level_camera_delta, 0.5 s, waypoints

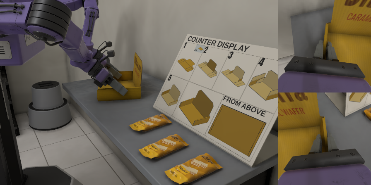R -65 347 940, 75 66 4, 17 -13 -98, 23. L -104 350 1177, 71 67 20, 14 14 -98, 15. Base. Camera 386, 0 35 94, 100 0 0

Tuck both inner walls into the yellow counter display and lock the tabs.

R502499493521502505477 L501498504478498497485 B500500500
